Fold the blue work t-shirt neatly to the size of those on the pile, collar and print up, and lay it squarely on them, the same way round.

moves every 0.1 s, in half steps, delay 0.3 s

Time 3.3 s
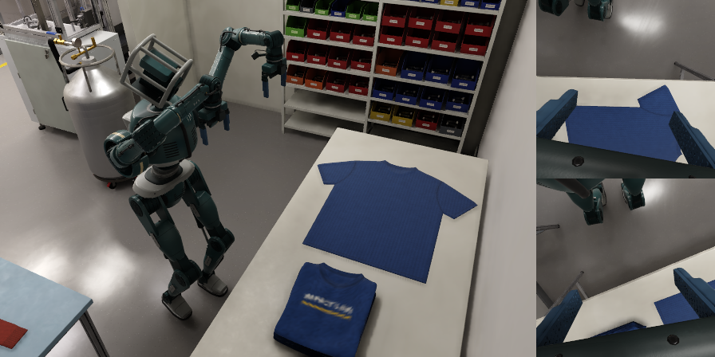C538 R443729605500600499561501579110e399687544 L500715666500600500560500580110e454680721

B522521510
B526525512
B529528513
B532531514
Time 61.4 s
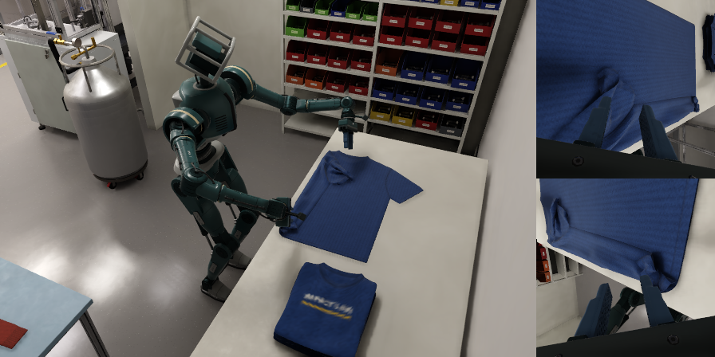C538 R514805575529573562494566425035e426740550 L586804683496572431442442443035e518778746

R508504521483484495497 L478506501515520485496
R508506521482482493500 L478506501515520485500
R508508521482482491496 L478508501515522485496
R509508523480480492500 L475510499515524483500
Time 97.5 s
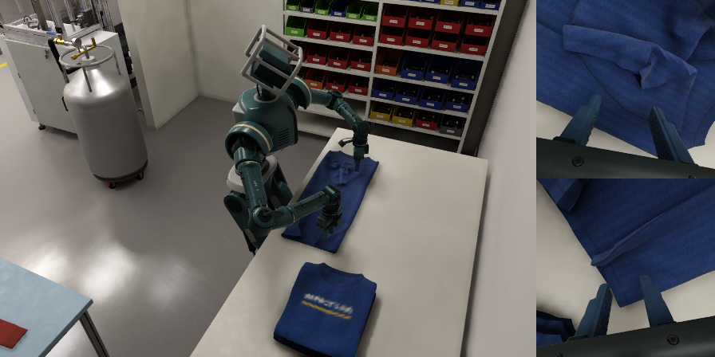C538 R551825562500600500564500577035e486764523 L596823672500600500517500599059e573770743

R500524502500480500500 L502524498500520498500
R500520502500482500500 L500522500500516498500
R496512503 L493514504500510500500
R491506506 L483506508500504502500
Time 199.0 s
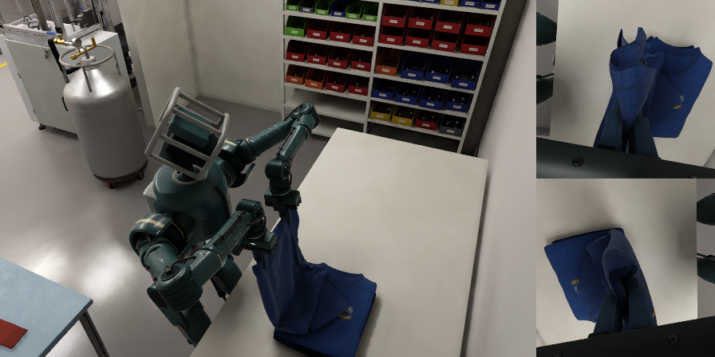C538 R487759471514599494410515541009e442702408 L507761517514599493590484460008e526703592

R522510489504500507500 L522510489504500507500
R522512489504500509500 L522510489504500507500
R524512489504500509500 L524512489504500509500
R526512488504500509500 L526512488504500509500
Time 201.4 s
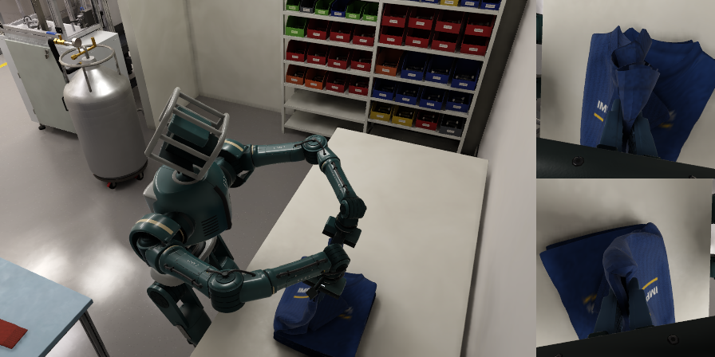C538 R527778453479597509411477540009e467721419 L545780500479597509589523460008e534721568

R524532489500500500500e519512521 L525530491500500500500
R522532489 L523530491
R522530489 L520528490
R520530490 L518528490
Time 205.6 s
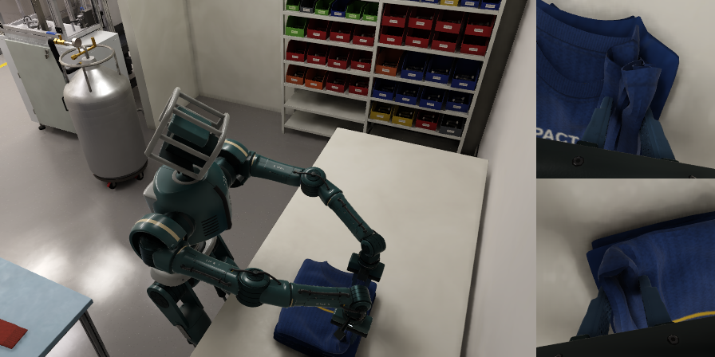C538 R550813443491600504409490541032e480743438 L568813490491600504591510459031e531741547

R509500496497500495500 L511498494499500496500
R509498496497500496511 L509500496497500495511
R511496496499500496500 L509500496497500495500
R509498496499500496500 L509498496
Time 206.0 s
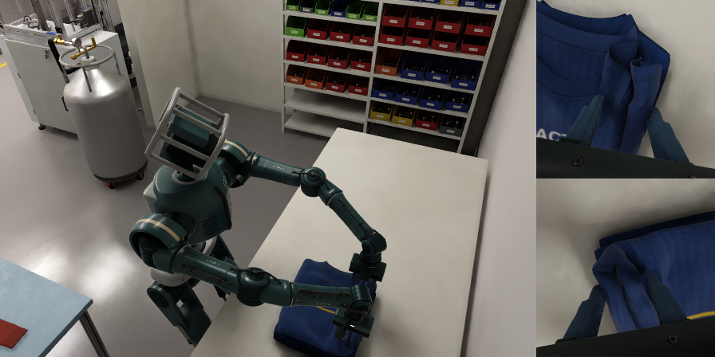C538 R552813441495600503409494541055e481743439 L571812489495600502591506459055e530741547

R505500497 L505498495500500498500
L502500498
hold
hold
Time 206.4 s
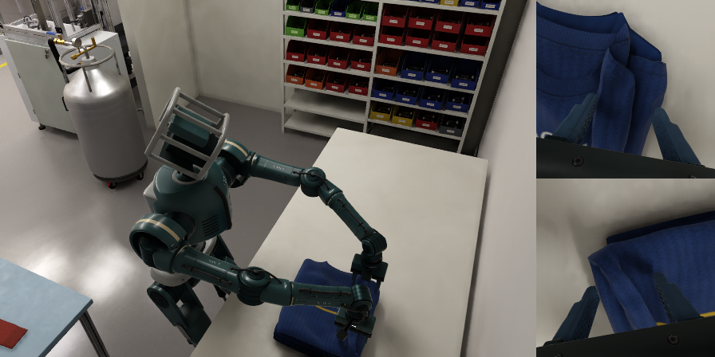C538 R554812441498600501409498541066e481743440 L573812488498600501591502459066e530741546

hold
hold
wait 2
R502506500 L500506500
R502514500500500498500 L500514500
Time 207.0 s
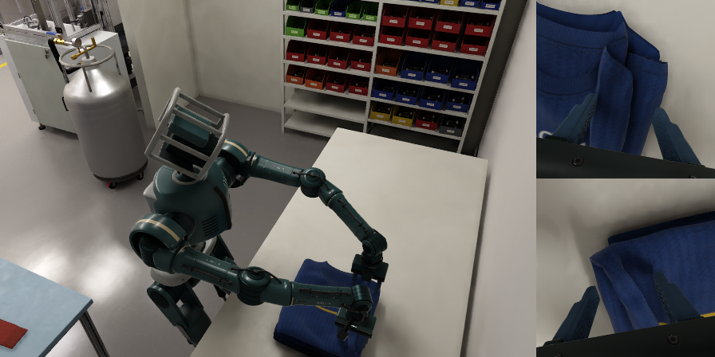C538 R554812440498600501409498541066e481743440 L573812488498600501591502459066e530741546

R502516500 L502516500500500498500
R501514496498500498500 L502514500
R504510499497500496500 L504508499497500496500
R506504499 L505506497497500496500
R509500494499500496500 L509500496497500495500
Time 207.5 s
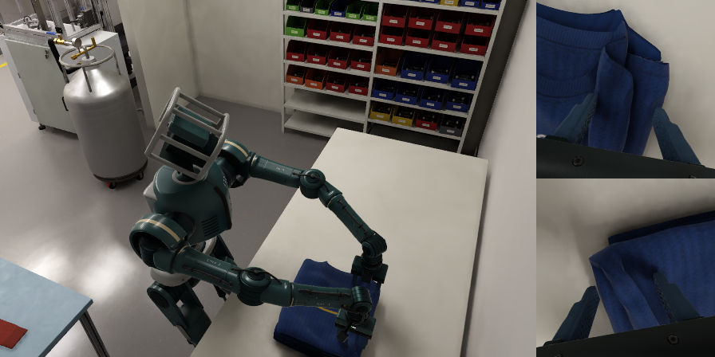C538 R555814440499600501409499541066e481745440 L573814488499600501591501459066e530742546

R511500496497500495500 L509500494499500494500
R515498493496500493500 L513498495496500493500
R517498492496500491500e502492500 L517498492496500493500
R517498492496500493500 L517498492496500493500
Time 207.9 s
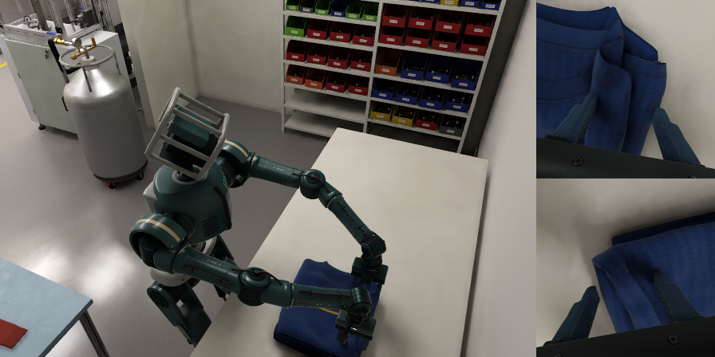C538 R556816440501600500409501541066e481745441 L574816487501600499591499459066e530743546

R515498493496500493500 L514498491496500493500
R513498493496500493500 L513498495496500493500
R513498493496500493500 L513498495497500495500
R511498494 L513498495499500494500
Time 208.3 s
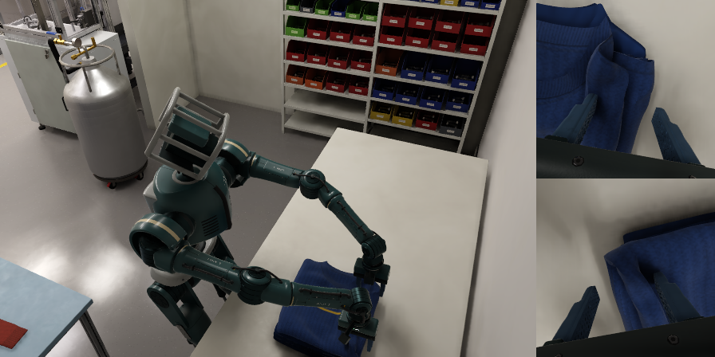C538 R559815438507600497409508541066e482745442 L578815486507600497591493459066e530743546

R511498496499500496500 L511498494499500494500
R509498496497500495500 L509498496497500495500
R507498496497500495500 L509498496497500496500
R505498497
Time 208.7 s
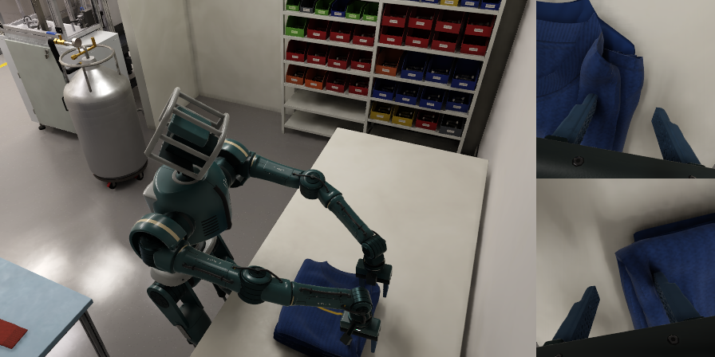C538 R562815437511599495410512541066e482745442 L580815484511599495590488459066e530743546

hold
hold
hold
hold
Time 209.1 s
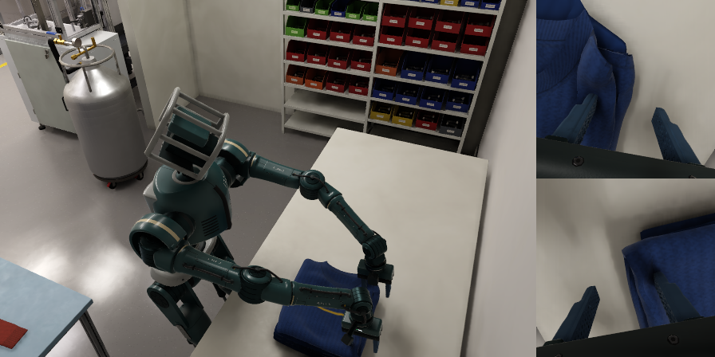C538 R563814436514599493410516540066e482745442 L582814484514599493590485459066e530743545

hold
R500494500 L500492500
R498486500 L500486500
R498478500 L500478502
R498476498 L498474502
R498468498 L498468502e504472509
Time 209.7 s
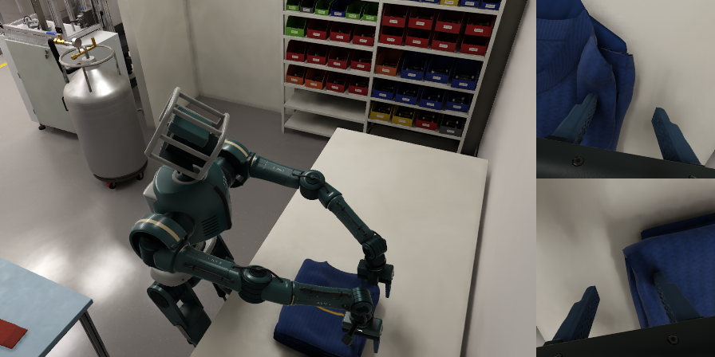C538 R564814436514599493410516540066e482744442 L582814484514599494590485459066e530743545

R496462501 L496464503
R492454500 L495454507
R485448497500500500509 L490448512500500500508
R473438497e474444454 L484438524
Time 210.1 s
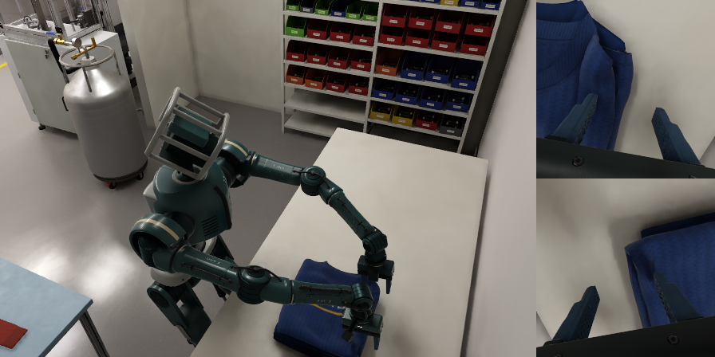C538 R563809436514599493410516540066e481741439 L582809484514599493590485459066e531739547

R459430498502500502517 L479430535500500502513
R446422497 L474422544
R442420496502500502508 L471420547500500502508e505446562
R444422497 L469422547502500502500e498448562
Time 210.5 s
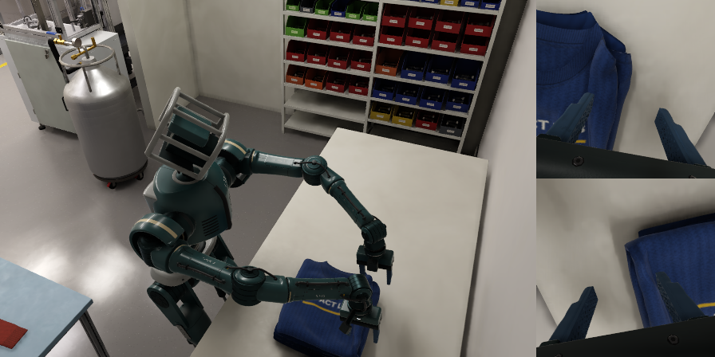C538 R560798436515599493410516540075e477732432 L580798487514599494590484459074e533731554

R447424499501500504506 L470426545503500504506e495454554
R449428500 L474430542e493460546
R453436501503500504505 L475436538501500504505
R457440501503500504500 L475440536
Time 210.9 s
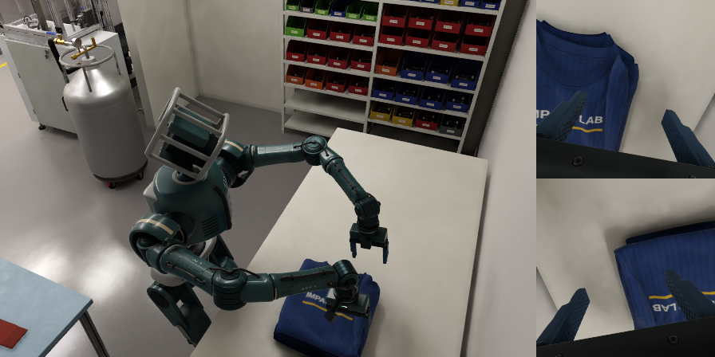C538 R548781435514599494410516541091e467720420 L574781496514599494590485460091e534720567

R461444500503500504505 L478444533501500504505
R464448501 L480448531
R465454501501500504500e474472493 L481454528503500504503
R470460502 L483462526
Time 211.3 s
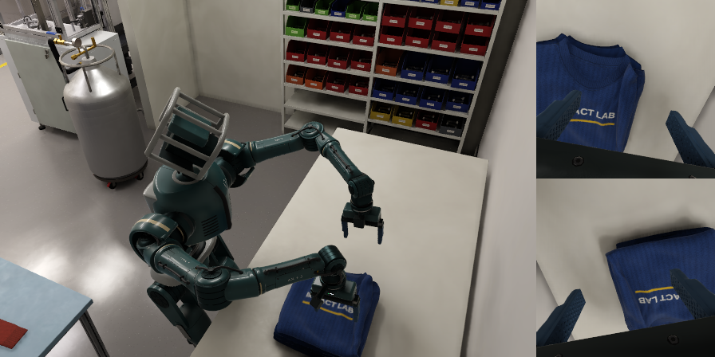C538 R538767435512599495410513541102e459712415 L569767505512599494590487460102e532713577

R476468503 L488468521
R486482501 L492482512
hold
hold
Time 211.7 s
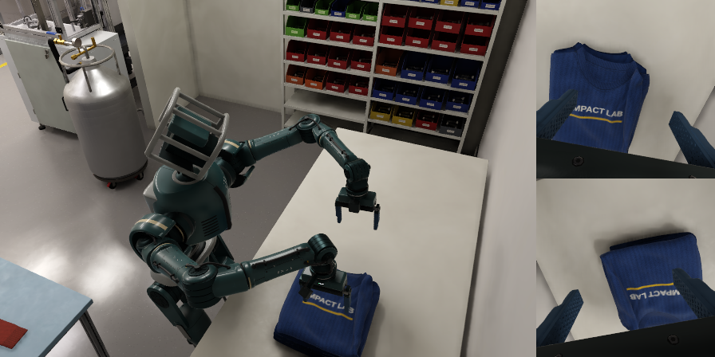C538 R531757435510599495409511541107e453707413 L565757511510599495591489459110e530709583

L502500500
L500502500500498502494
L497514495498488502500e499496496
L496528489498476502493
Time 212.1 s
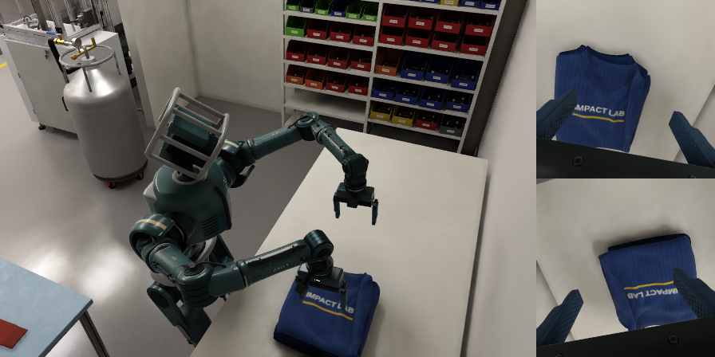C538 R529754435510599495409511541107e452706412 L564754513510599496591489459110e530708585

L495534487498470500493
L495538487498468500493
L493538487496466503493
L493540485496464503493
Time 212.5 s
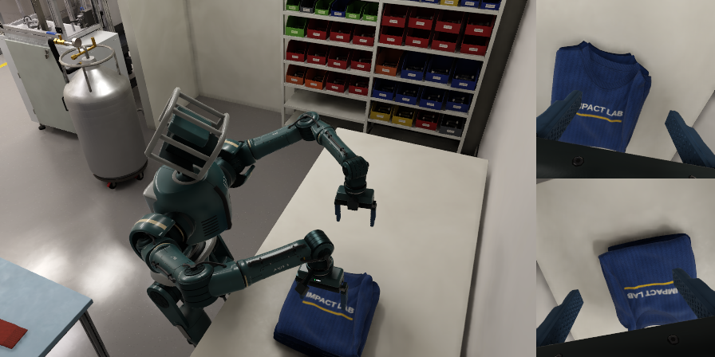C538 R529754435510599495409511541107e452706412 L563757511509599496594490468100e530708584

L493544485496464503493
L493544485496464503493
L493546485498464502493
L493548485498464502493e505510483
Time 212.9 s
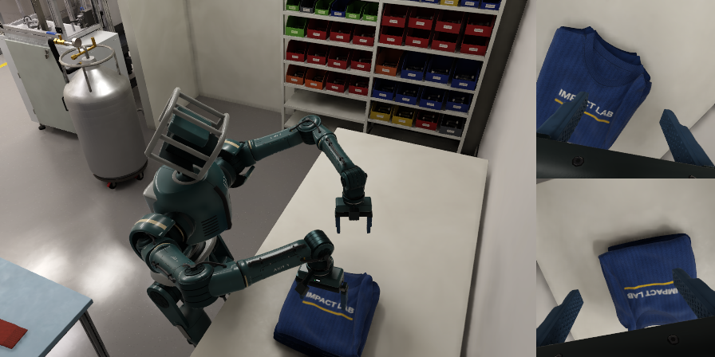C538 R529754435510599495409511541107e452706412 L562765509509600496599491493086e531710582

L493548485496464503494e505510483
L493550485496464503493e505514485
L495550487498464502500
L495552485498462502494
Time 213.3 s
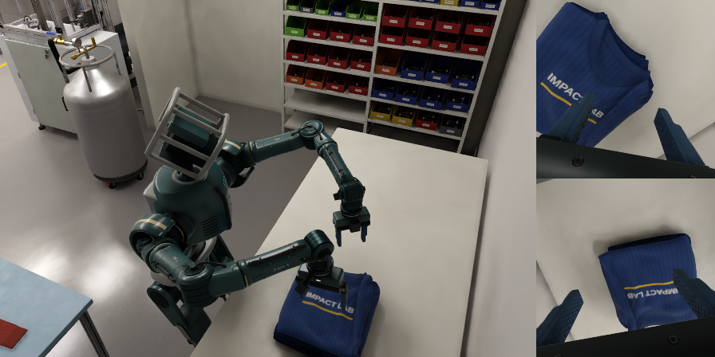C538 R529754435510599495409511541107e452706412 L560775505508600497598492519072e532713578

L497552484496462503500
L497554484496462503495
L499552484498464502500
L499552484498466502497
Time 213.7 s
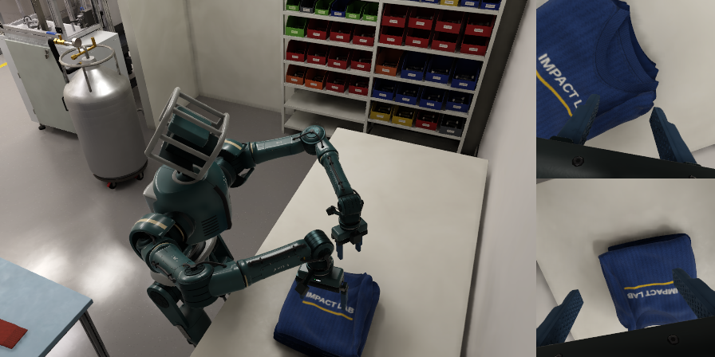C538 R529754435510599495409511541107e452706412 L559786502508600497589495545059e533717575

L503550485498470500500e501518477
L503548487498476500500
L503544487498480500500
L504540489498486500500
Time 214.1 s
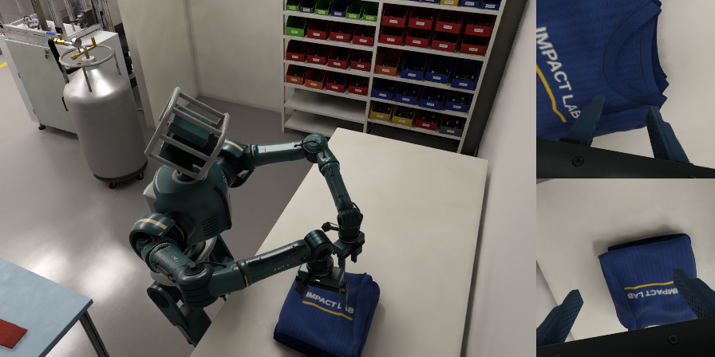C538 R529754435510599495409511541107e452706412 L559798499506600497574497568051e535723570

L509536492500490500500
L511534492500494500500
L513532491500496500500
L514528491500496500500
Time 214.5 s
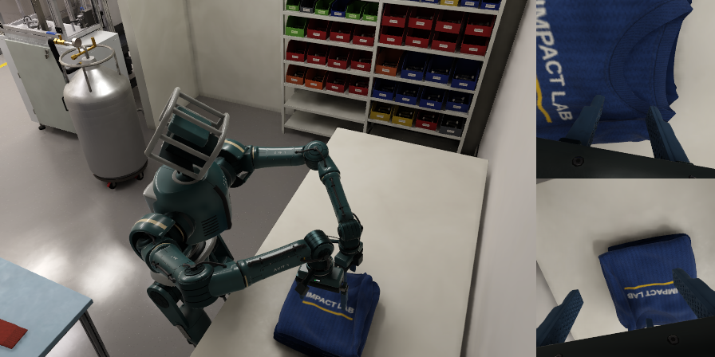C538 R529754435510599495409511541107e452706412 L560807496506600497563498578051e535727566

L514524491
L513522493
L513514493
L515504493
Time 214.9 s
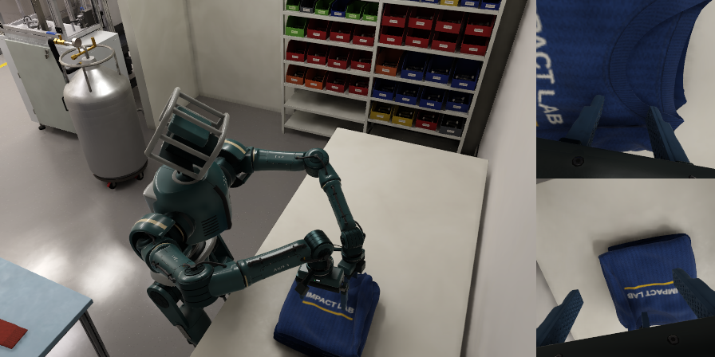C538 R529754435510599495409511541107e452706412 L562814494506600498559498580051e535732562

L515500493
L515500493
L515502493498500500497
L517500492
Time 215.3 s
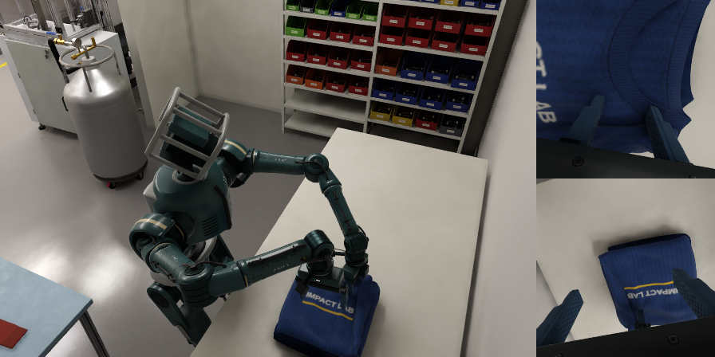C538 R529754435510599495409511541107e452706412 L565817493506600498559498581051e534735559

L517500492500500500490
L515500493
L515500493500500500510e496500480
L515498495
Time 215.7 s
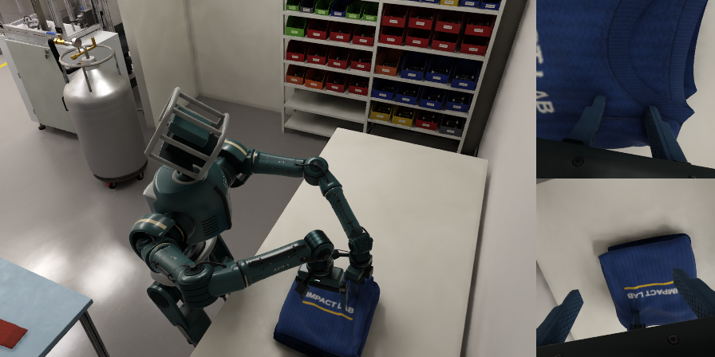C538 R529754435510599495409511541107e452706412 L568817491506600497559499581048e534737557

L515496493500500498500
L511498494
L507498496
hold
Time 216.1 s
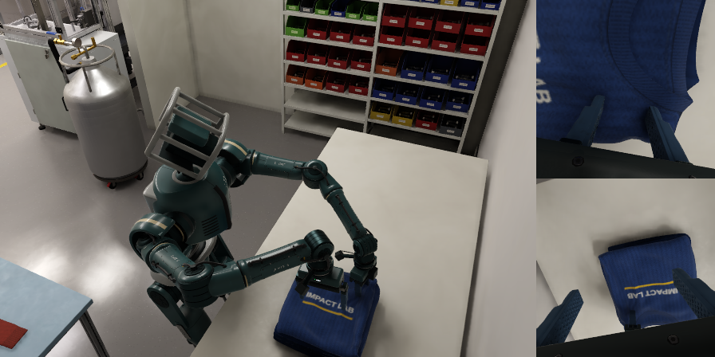C538 R529754435510599495409511541107e452705412 L571817490506600497559499581050e533738553

hold
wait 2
L502494500
L502488500
L500484500
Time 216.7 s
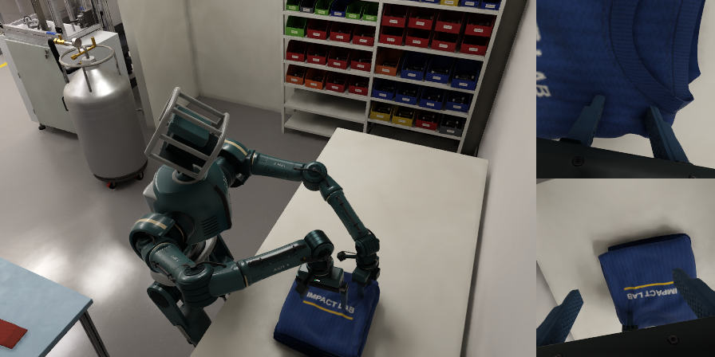C538 R529754435510599495409511541107e452705412 L573817489506600497559499581050e532738552

L498480500
L500476502
L500474502
L498468500
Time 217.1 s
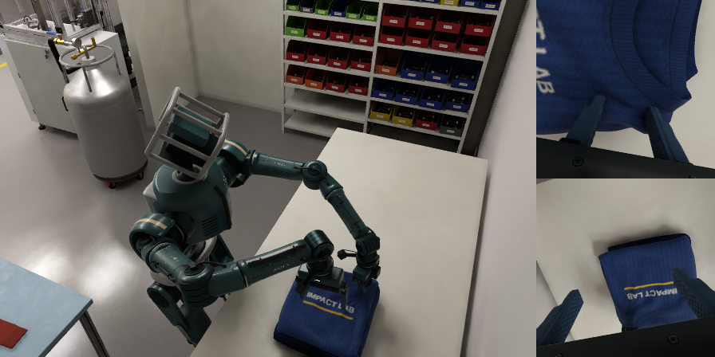C538 R529754435510599495409511541107e452705412 L573814489506600497559499581050e532737552

L496462501500500500504
L489456504
L480448510500498502509
L467440519e505452532
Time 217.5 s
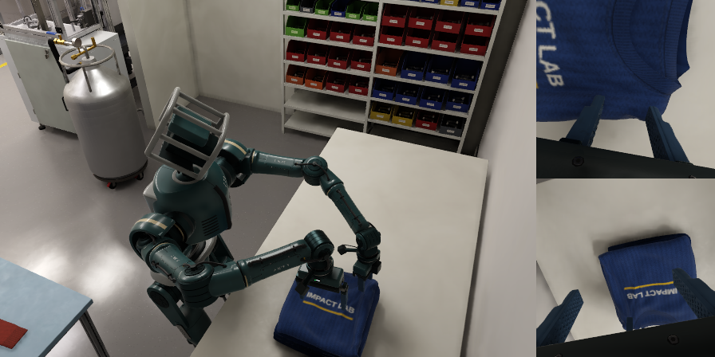C538 R529754435510599495409511541107e452705412 L573808489507600497559498581051e533734554

L454432524501496504512e501442543
L444430528
L439426531503496504512
L437428533503496504500
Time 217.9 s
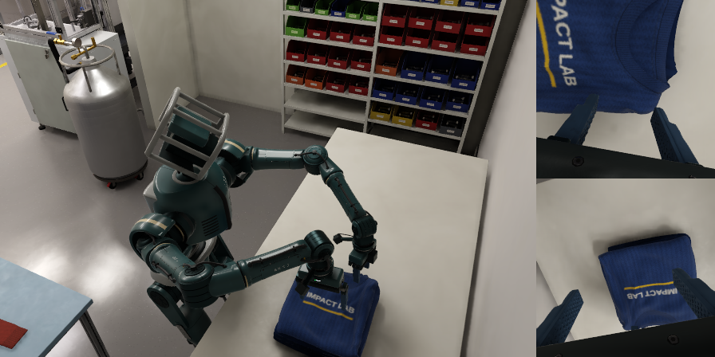C538 R529755435510599495409511541107e452706412 L568796492506600497558499581067e534726559

L437432531501496504507
L441438531501496504500
L445440530503496504506e487460535
L447446529e484460532
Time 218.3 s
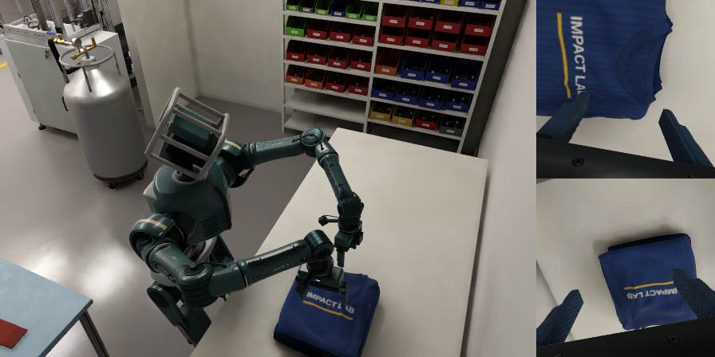C538 R529754435510599495409511541107e452706412 L555781498504600498556499583088e533715570

L449450529501498504505
L448452527501496504500
L452454526502496502503
L454458526502498502500
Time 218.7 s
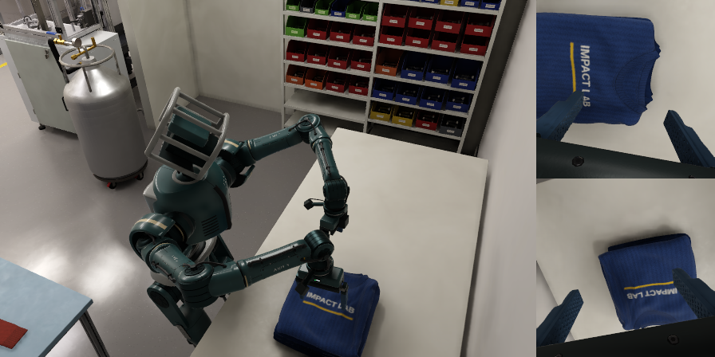C538 R529754435510599495409511541107e452706412 L545770504503600499554499584096e530707578

L456464523501498504503
L460468523
L464470522
L467474519502498502500e487482517
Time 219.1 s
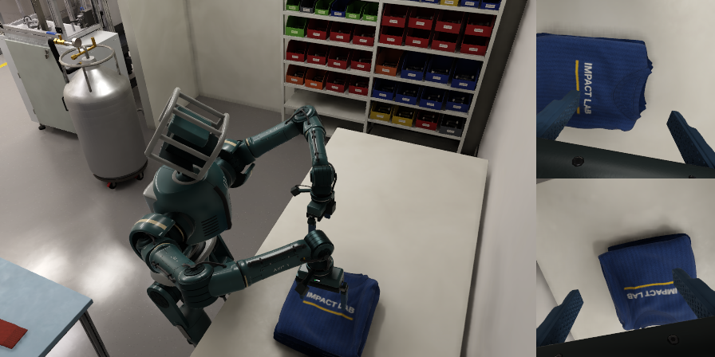C538 R529754435510599495409511541107e452706412 L534760510502600500552499586105e527702585

L471478516e488482513
L482488510
hold
hold
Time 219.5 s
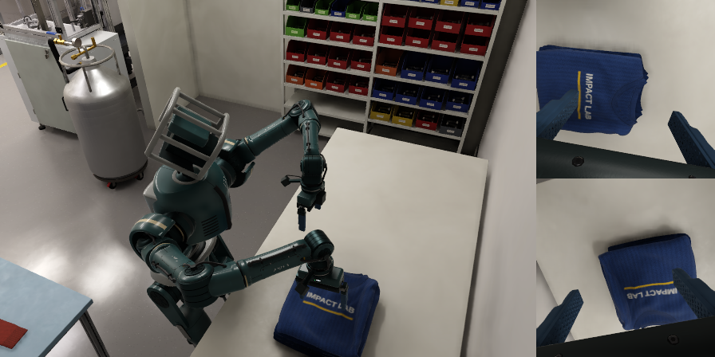C538 R529754435510599495409511541107e452706412 L526753514501600500551500586108e525699590

hold
hold
hold
hold
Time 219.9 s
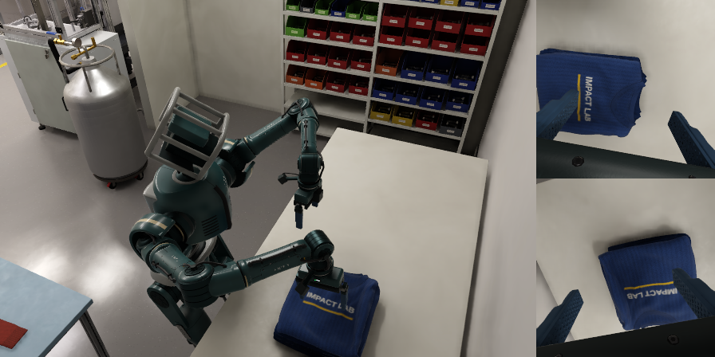C538 R529754435510599495409511541107e452705412 L524752516500600500550500586108e524697591

hold
hold
hold
hold
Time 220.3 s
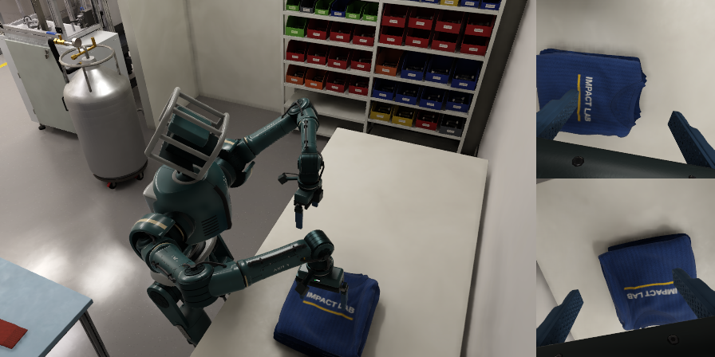C538 R529754435510599495409511541107e452705412 L524752515500600500550500586108e524697591

hold
hold
hold
hold
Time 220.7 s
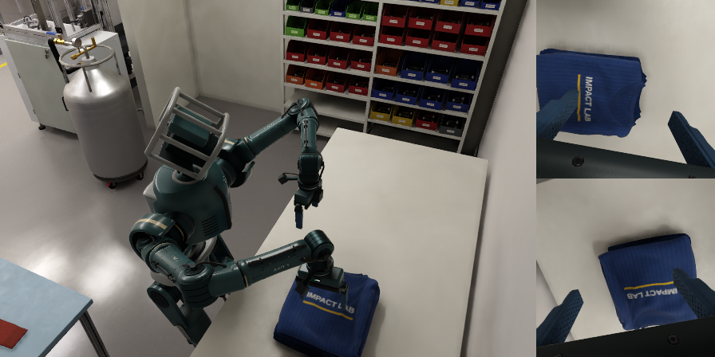C538 R529754435510599495409511541107e452705412 L524752515500600500550500586108e524697591

done
